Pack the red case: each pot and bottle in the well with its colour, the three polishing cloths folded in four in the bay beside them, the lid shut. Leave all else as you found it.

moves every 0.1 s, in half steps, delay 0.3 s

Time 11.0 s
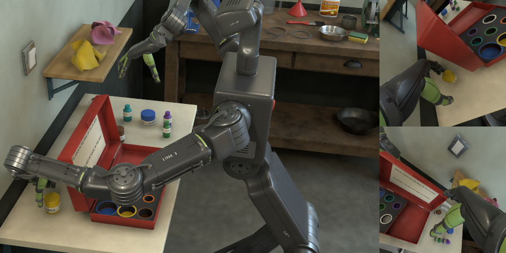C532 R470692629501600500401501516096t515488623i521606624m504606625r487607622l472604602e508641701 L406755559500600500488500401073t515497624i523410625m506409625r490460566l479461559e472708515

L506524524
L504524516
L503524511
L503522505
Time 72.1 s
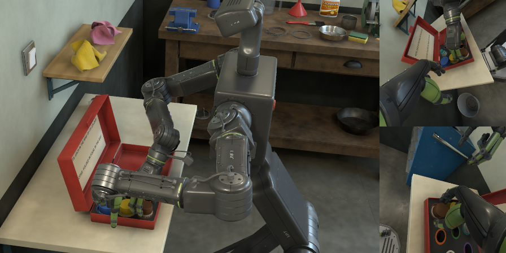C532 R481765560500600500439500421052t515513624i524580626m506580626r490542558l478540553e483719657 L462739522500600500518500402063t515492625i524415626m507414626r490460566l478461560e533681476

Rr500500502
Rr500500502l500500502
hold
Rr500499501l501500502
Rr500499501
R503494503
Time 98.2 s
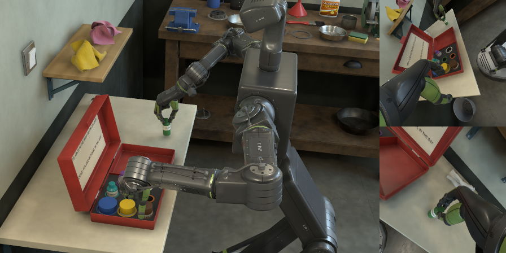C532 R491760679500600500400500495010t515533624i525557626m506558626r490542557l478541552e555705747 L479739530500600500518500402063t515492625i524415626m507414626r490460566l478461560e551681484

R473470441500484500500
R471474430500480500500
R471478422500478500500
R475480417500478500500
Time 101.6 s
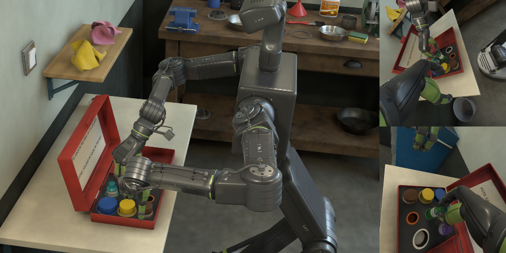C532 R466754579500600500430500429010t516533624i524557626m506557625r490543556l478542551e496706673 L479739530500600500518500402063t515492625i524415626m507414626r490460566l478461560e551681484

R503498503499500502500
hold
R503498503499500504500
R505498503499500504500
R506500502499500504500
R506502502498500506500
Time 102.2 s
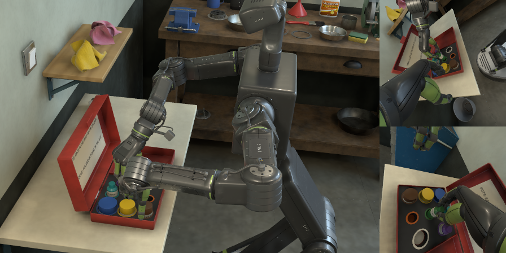C532 R466754579499600500430499429010t516533624i524557626m506557625r490543556l478542551e496706673 L479739530500600500518500402063t515492625i524415626m507414626r490460566l478461560e551681484

R504506501
R503508503499500504500
R503510503
R501512502
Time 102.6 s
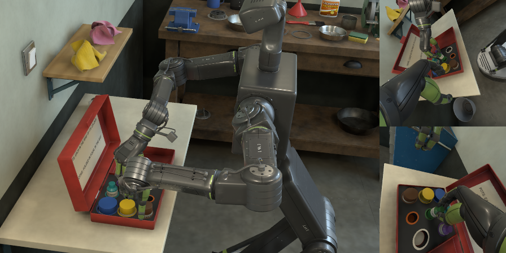C532 R467755579496600499430496429010t516533624i524557626m506557625r490543556l478542551e496707674 L479739530500600500518500402063t515492625i524415626m507414626r490460566l478461560e551681484

R502512501t500514496
R502512501
R502512501
R503512503
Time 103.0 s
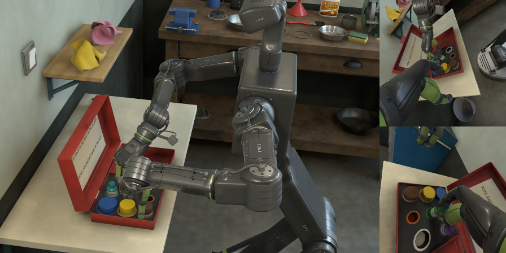C532 R467758579495600499430495429010t516533624i524557626m506557625r490543556l478542551e497709674 L479739530500600500518500402063t515492625i524415626m507414626r490460566l478461560e551681484

R503510503
R501508502
R502504501
R504502501
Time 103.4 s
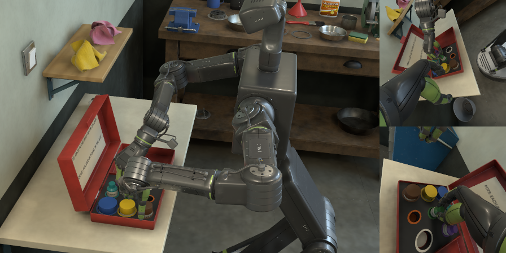C532 R467761579495600499430495429010t515533624i524557625m506558626r490543556l478542551e497710674 L479739530500600500518500402063t515492625i524415626m507414626r490460566l478461560e551681484

hold
hold
hold
Rt500507498i499496498m500496498
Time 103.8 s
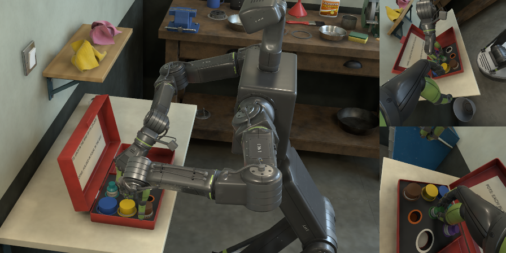C532 R467762579494600499430495429010t515533624i524557625m506557626r490543556l478542551e497711674 L479739530500600500518500402063t515492625i524415626m507414626r490460566l478461560e551681484

Rt500501500i500501500m500499500
Rt500498500i500502500m500502500
Rt500496500i500504500m500505500
Rt500490500i501512500m500512500r500499502l500499501
Rt500489500i500513500m500513500r500500504l501497503
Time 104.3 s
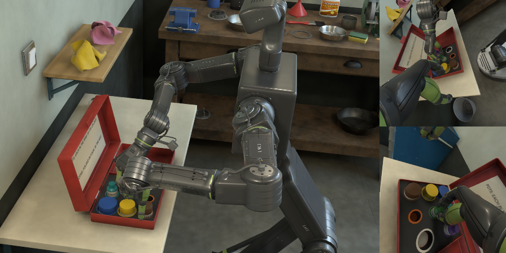C532 R467762579494600499430495429012t515531625i524558625m506558626r490543556l478542551e497711674 L479739530500600500518500402063t515492625i524415626m507414626r490460566l478461560e551681484

Rt500495500i499508500m500508500r500499504l500499504
Rm500502500r500499503l500499503
Rt500502500r500497504l500501504
Rr500498504l501499504
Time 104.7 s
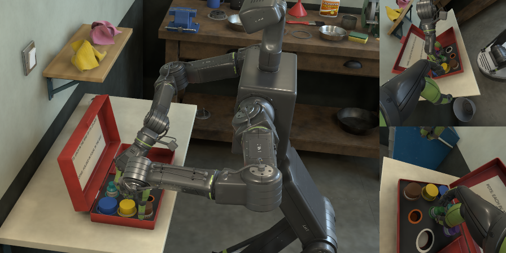C532 R467762579495600499430495429031t515523625i525568625m506569626r490542558l478540552e497711674 L479739530500600500518500402063t515492625i524415626m507414626r490460566l478461560e551681484

Rr500499504l501499504
hold
hold
R501492502
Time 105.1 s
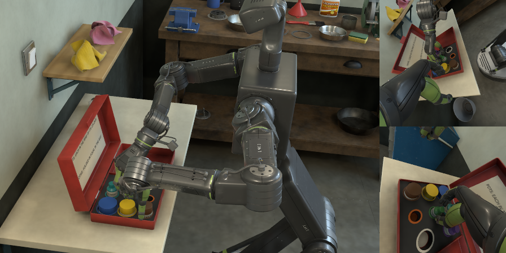C532 R467762579495600499430495429033t515523625i524571625m506571626r490540564l479539558e497711674 L479739530500600500518500402063t515492625i524415626m507414626r490460566l478461560e551681484

R501486502
R503478503
R505470505t500498500i500502500m500502500
R505464518499502498500
R508464531497504497500t500496500i500504500m500504500
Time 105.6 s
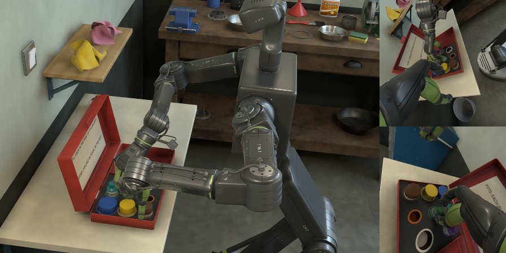C532 R467762579495600499430495429033t515523625i524571625m506571626r490540566l479539560e497710674 L479739530500600500518500402063t515492625i524415626m507414626r490460566l478461560e551681484

R510466548495508495500
R511470565496510493500t500496500i500504500m500504500
R512474578496512493500e513498568
R512476586494512492500t500496500i500503500m500504500
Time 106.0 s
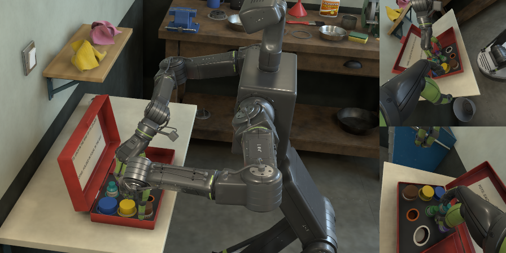C532 R468755583496600498429495430038t515521625i524573625m506573626r490540566l479539560e497707678 L479739530500600500518500402063t515492625i524415626m507414626r490460566l478461560e551681484

R513478589494514490500
R513478589494514490500t500496500i500503500m500503500
R512478586492514490500
R508480585490514491500t500497500i500503500m500502500
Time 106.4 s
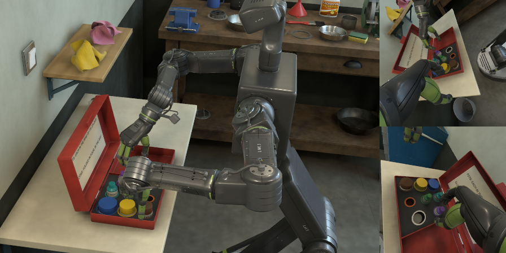C532 R470749598500600494423496436046t515517625i524578625m506578626r490540566l479539560e499706694 L479739530500600500518500402063t515492625i524415626m507414626r490460566l478461560e551681484

R503484582486516490500
R497488580484518490500t500497500i500503500m500503500
R492490576480518490500
R490490574477518492500t500497500i500503500m500503500
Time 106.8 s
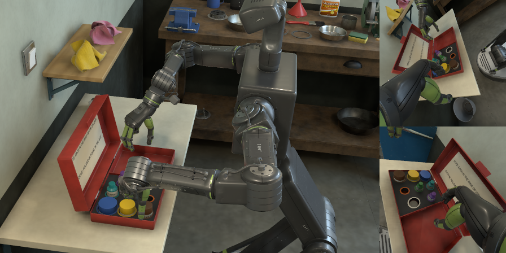C532 R472745616506599487416498445053t515513625i524581625m506581626r490540566l479539560e507705711 L479739530500600500518500402063t515492625i524415626m507414626r490460566l478461560e551681484

R488492575475518491500
R488492575475518491500t500498500i500502500m500502500
R488494574475518491500
R489492572475518491500t500498500i500502500m500502500
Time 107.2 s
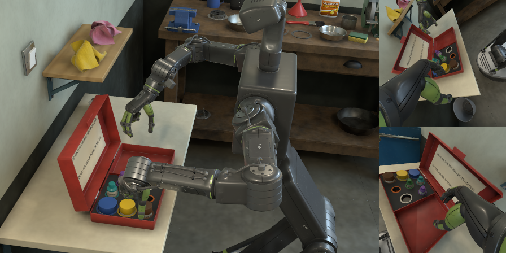C532 R470743632511595472410498457059t515510625i524584625m506584626r490540566l479539560e519706726 L479739530500600500518500402063t515492625i524415626m507414626r490460566l478461560e551681484

R487492571475518491500i500502500
R487494571475518491500t500498500i500502500m500502500
R485494564475518491500
R481494555476518489500t500498500i500501500
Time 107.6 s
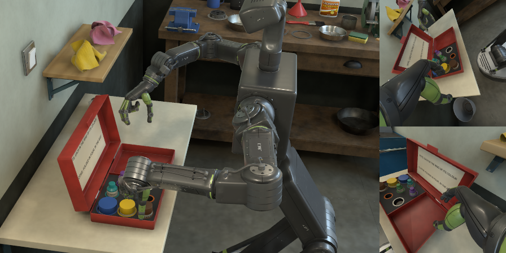C532 R467741647512588453404497471063t515508625i524586625m506586626r490540566l479539560e533707737 L479739530500600500518500402063t515492625i524415626m507414626r490460566l478461560e551681484

R476496543476518489500m500501500
R471498531475518491500i500501500
R466500520473516491500
R463500513473516491500i500501500m500501500
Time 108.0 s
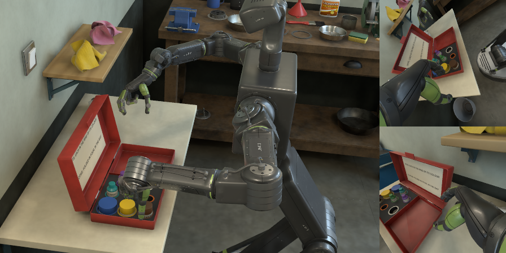C532 R463739660510577437401500484067t515506625i524588625m506588626r490540566l479539560e542708742 L479739530500600500518500402063t515492625i524415626m507414626r490460566l478461560e551681484

R462498510473516491500
R464498509475516491500
R465498507479514492500
R466500501483512493500
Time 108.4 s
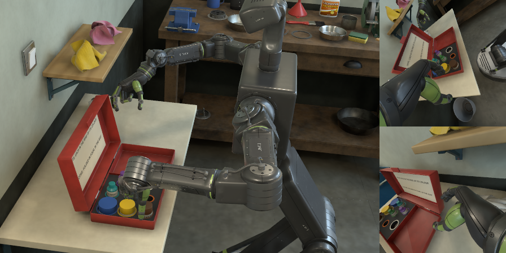C532 R456739664507563422400506496068t515505625i524589626m506588626r490540566l479539560e543711741 L479739530500600500518500402063t515492625i524415626m507414626r490460566l478461560e551681484

R468500497487508494500
R469498494490504497500
R471498492496502499500
R477498492
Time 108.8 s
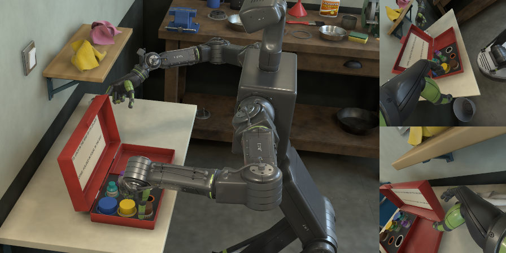C532 R447738665502549413401512505069t515505625i524589626m506589626r490540566l479539560e540714738 L479739530500600500518500402063t515492625i524415626m507414626r490460566l478461560e551681484

R485498494
R492498498
R498498499
hold
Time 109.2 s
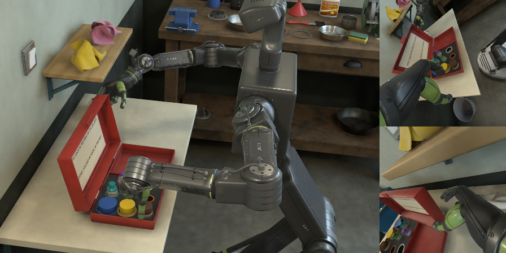C532 R440738663501546411401514506069t515505625i524589626m506589626r490540566l479539560e535716735 L479739530500600500518500402063t515492625i524415626m507414626r490460566l478461560e551681484

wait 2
R502498499t501502500i500499500m500499500
R502498494t501507500i500497500m500496499r500501498l500500498
R500498485t500501500i500499500m500499500r500501500l500501500
R499496479t500506500i500496500m500496500r500500499l500500499
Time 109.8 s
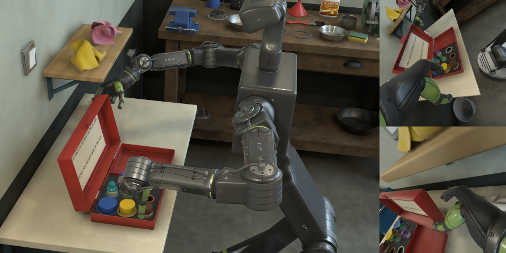C532 R439738662501546411401514506069t515505625i524589626m506589626r490540566l479539560e533716734 L479739530500600500518500402063t515492625i524415626m507414626r490460566l478461560e551681484

R501496473t500501500i500499500m500499500r500500501l500500501
R500498471t500506500i500497500m500496500r500500499l500500499
R500498469t500501500i500499500m500499500r500500501l500500501
R500498471t500506500i500496500m500496500r500500499l501500499
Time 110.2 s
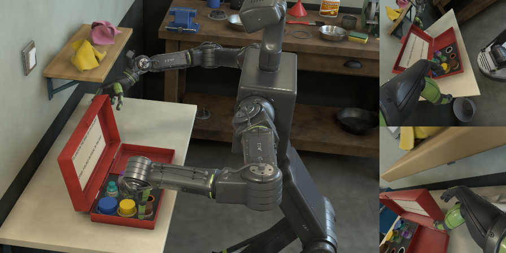C532 R439738660501546411401514506063t515509625i524587626m506587625r490541565l479539559e532716733 L479739530500600500518500402063t515492625i524415626m507414626r490460566l478461560e551681484

R499498473t500497500i500499500m500499500r500500501l501500501e486494492
R500498477m500501500e487492494
R500496485m500501500l500500501
R502498492m500501500
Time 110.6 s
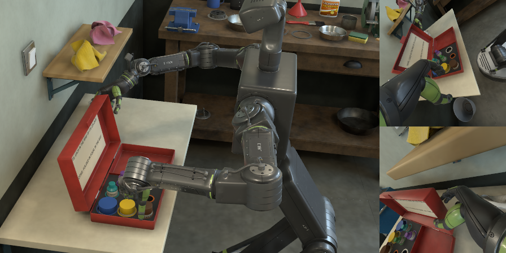C532 R438738653501546411401514506055t515514625i524584626m506583625r490540565l479539559e529716731 L479739530500600500518500402063t515492625i524415626m507414626r490460566l478461560e551681484

R503498497
R502498499
hold
hold
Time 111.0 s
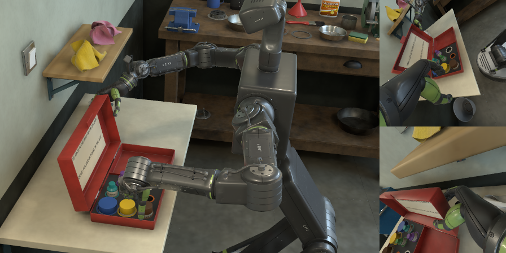C532 R438738649501546411401514506058t515510625i524583626m506583625r490540566l479539560e527715730 L479739530500600500518500402063t515492625i524415626m507414626r490460566l478461560e551681484

R506496502501500504500
R510494501500500506500
R519494499502498509500
R526492497505498514500
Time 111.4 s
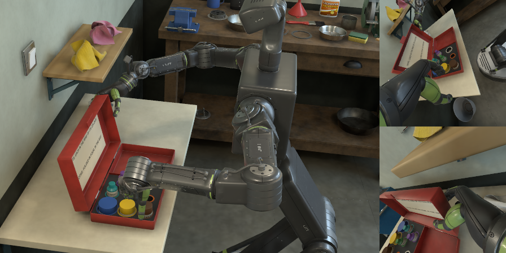C532 R438738649501546411401514506058t515510625i524583626m506583625r490540566l479539560e527715730 L479739530500600500518500402063t515492625i524415626m507414626r490460566l478461560e551681484

R532490496505498518500
R536490495507496521500
R539492494507496521500i500497500
R539494494507496521500m500499500
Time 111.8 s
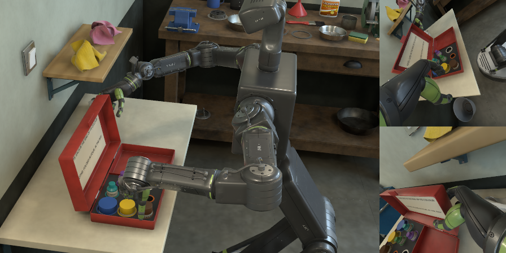C532 R441737648497548412400505506060t515510625i524585625m506584625r490540566l479539560e530715732 L479739530500600500518500402063t515492625i524415626m507414626r490460566l478461560e551681484

R539494494507496521500i500496500
R538496496507498521500
R538498496507498521500
R538502496507498521500
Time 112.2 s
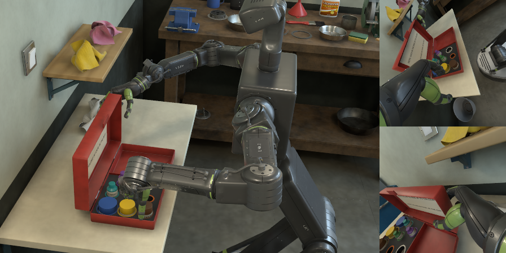C532 R449736647492552415401489503059t515510625i524585625m506584625r490540566l479539560e535715736 L479739530500600500518500402063t515492625i524415626m507414626r490460566l478461560e551681484

R538504496507498521500
R536504495507498521500i499498500
R532504496507498519500
R528506497506498516500
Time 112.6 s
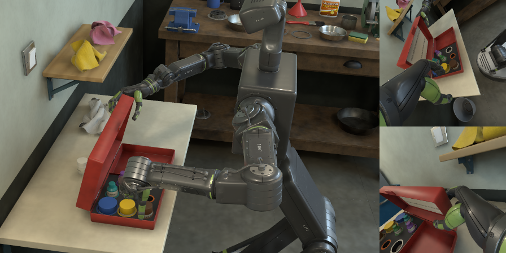C532 R456736646485555418403474501058t515510625i524583625m506583625r490540566l479539560e542718738 L479739530500600500518500402063t515492625i524415626m507414626r490460566l478461560e551681484

R521504499503500511500i500501500
R515502500502500507500
hold
hold
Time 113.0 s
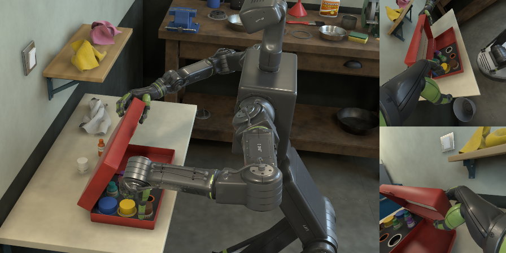C532 R462738645478556420407462498057t515510625i523581625m506583625r490540566l479539560e548724738 L479739530500600500518500402063t515492625i524415626m507414626r490460566l478461560e551681484

hold
R504500501501500502500t500501500 L496496501m500501500
R510502501502500507500 L485494500500502500500t501496500i500502500m500503499r500500499
R517506498504500509500 L473490501500504500500t500496500i500504500m500504500r500499500
R524510496505500514500 L461488500500504500500t500496500i500502500m500503500r500500499
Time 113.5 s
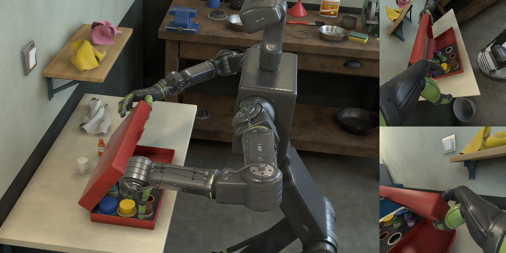C532 R463738645477556421408460498059t515509625i523583625m506583625r490540566l479539560e550726738 L479739530500600500518500402063t515492625i524415626m507414626r490460566l478461560e551681484

R530512496505500518500e539536488 L451486499500506500500t500497500i500503500m500503500r500500501
R532516496507500521500e546542483 L442486499500506500500t500496500r500501500
R534518497507500521500e549544480 L439486502500506500500t500498500i500503500m500502500r500500501
R532520498507500521500t500501499e549542480 L440488507498508499500t500496500i500503500m500503500r500500499l501500499
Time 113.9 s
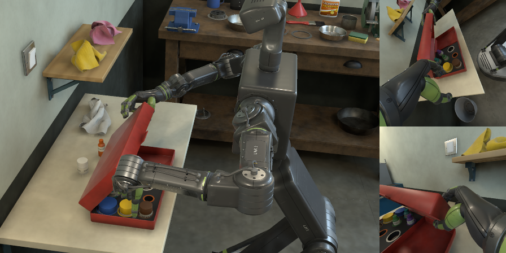C532 R465739645474557422411455497058t515510625i523583625m506583625r490540566l479539560e554730737 L475738530500600500516500401057t515489625i524417626m506418625r490460566l478461560e545685484

R530520498507500519500e545536479 L441490517498508499500t500501500i500501500m500501500r500499500l501500500
R526518497508500517500e541530480 L440492529500506500500t500494499i499503499m500503499r500500499l500500499
R521514498505500514500e531522484 L441496542499506502500t500499500i500501500m500501500r500500501l500500501
R515508500503500511500e522514489 L443500551498508501500
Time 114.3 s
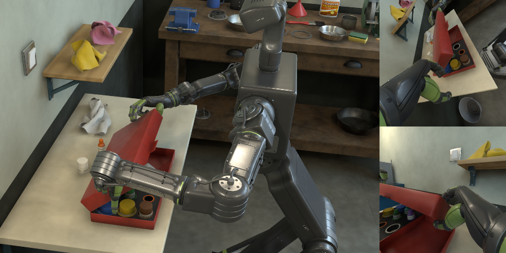C532 R472744644464556425419441495058t515510624i523583625m506583625r490540566l479539560e564739733 L460735530500600500511500401050t515485625i524421626m506421625r490460566l479461559e531693487

R508504500e512508493 L444502555498508499500
Rt501502501e505504495 L443502557500506500500t500499500i500501500
R504498501 L443504559499506502500t500499500m500501500
R504498501 L446504560499508502500t500500499
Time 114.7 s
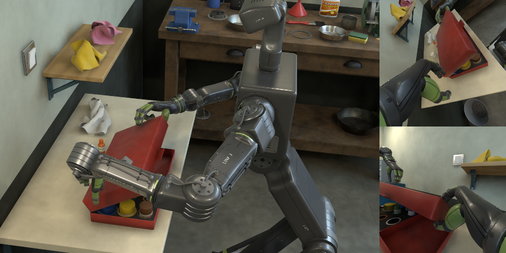C532 R476747643458555428426433492059t514509624i523583625m506583625r490540566l479539560e571744729 L447735538500600500505500400046t515483624i524422625m506423625r490460566l479461560e515700495

L454504564499508502500t500501500
Rt502503500 L463504569499506502500t500501500i500501500
L476506574499504502500t500500501
Rt502503500 L488508582500504500500t500499500
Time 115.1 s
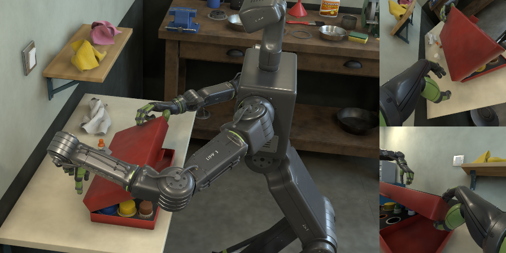C532 R476747643458555428426433492059t514509624i523583625m506583625r490540566l479539560e572744729 L434736550501600500500500400045t515483624i524423625m506423625r490460566l479461560e500703507

L498510584500504500500e476506537
L503512588501504502500m500501500e478506534
L505512590501504502500
L506512593t500499500i500501500
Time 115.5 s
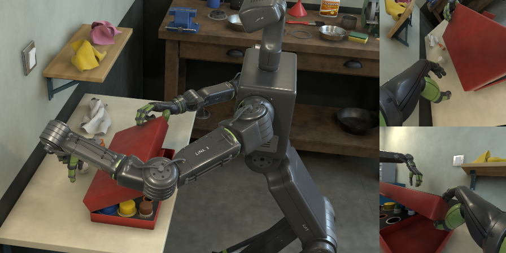C532 R476747643458555428426433492058t515510624i523583625m506583625r490540566l479539560e572744729 L428738566501600500496500400045t515483625i524424625m506423625r490460566l479461560e492704517

L506512591500502500500
L505512590500504500500
L505512590
L505510590502504501500
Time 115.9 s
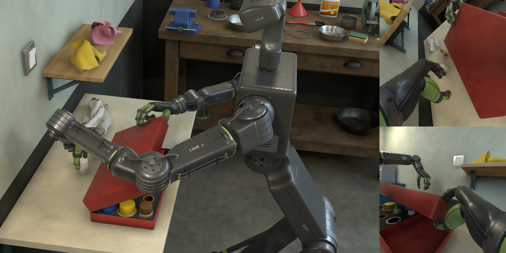C532 R476747643458555428426433492058t515510624i523583625m506583625r490540566l479539560e572744729 L428741586500600500493500400044t515482624i524424625m506424625r490460566l479461560e487706526

L506510586e480502557
L506510585500502500500e484500558
L508510577499502502500e485500556
L508510569e488500551
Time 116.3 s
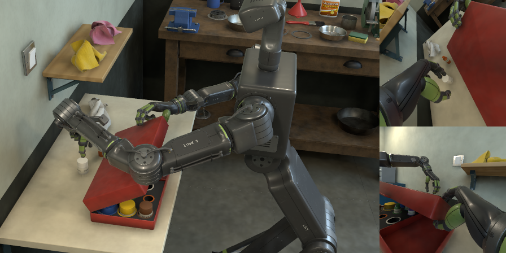C532 R476747644458555428426433492058t515510624i523583625m506583625r490540566l479539560e572744729 L429744605500600500491500400043t515482624i524425625m506424625r490460566l479461560e482708538

L510510556502502501500
L512508549
Rt500502500 L513508543
L514508541
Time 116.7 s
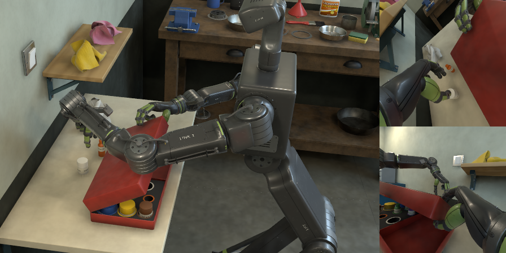C532 R476747644458555428426433492058t515511624i523583625m506583625r490540566l479539560e572744729 L430747622500600499489499401043t515482624i524425625m506424625r490460566l479461560e479708549

L513508537
L511506530
L507502521
L505500512
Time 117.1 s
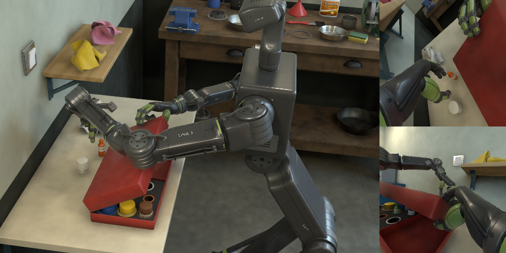C532 R476747644458555428426433492057t515511624i523583625m506583625r490540566l479539560e572744729 L432749632500600500488500401043t515482624i524425625m506424625r490460566l479461560e479709556

L503500505
hold
hold
Rt501501501 L503496497
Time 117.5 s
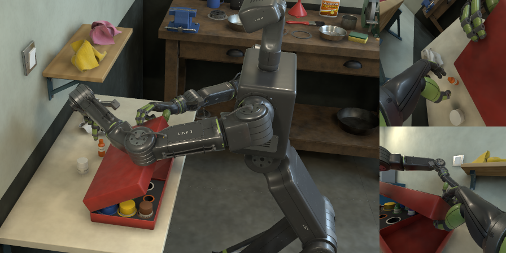C532 R476747644458555428426433492057t515511624i523583625m506583625r490540566l479539560e572744729 L434750638500600500488500401043t515482624i524425625m506424625r490460566l479461560e478710560

hold
Lt500501500i500499500
L502502501
Rt500502500 L503506503m500499500
